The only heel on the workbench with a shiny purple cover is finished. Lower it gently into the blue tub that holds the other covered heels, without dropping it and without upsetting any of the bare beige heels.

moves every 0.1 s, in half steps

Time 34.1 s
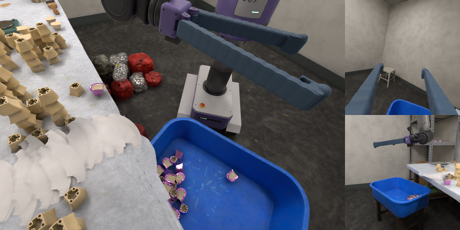C553 R571546312591510460461492408190e500433379

R499496502
R489500503500502508500
R469504505500506519496
R446506512501510532500
R426510515503512543492
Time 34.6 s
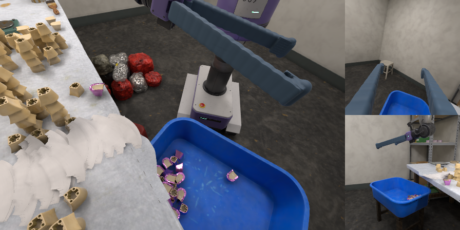C553 R562548314586524455457485411181e499423385

R417510518503510551500
R413510523504508554490
R410510526505506556500
R408510526507504557487
R409510528509502557500
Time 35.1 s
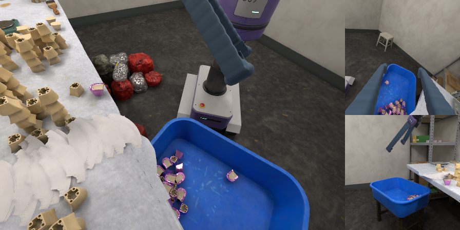C553 R538552320561562450462467413155e507391401

R406512531510500555484
R405510535510500555500
R402510538512498556483
R401512540514498555500
R399512540515498553484
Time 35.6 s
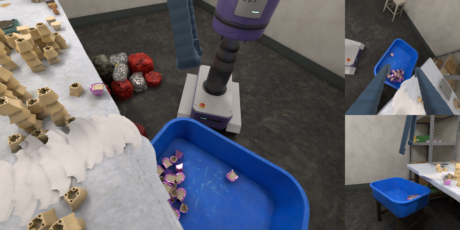C553 R511556330525586456481460410118e523370410

R401514542515496551500
R402514545518496550487
R402518545519496548500
R405520543520496544490
R405522543518496541500
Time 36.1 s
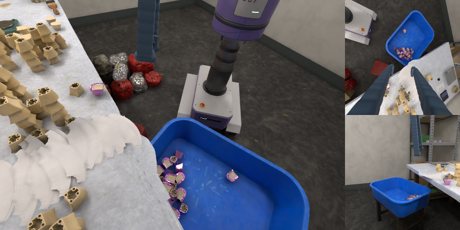C553 R484561342489595469500469405086e531364411

R405526543519496540495
R408534545520498538500
R410540541520498536500
R413546538521498534500
R416550534520498529500
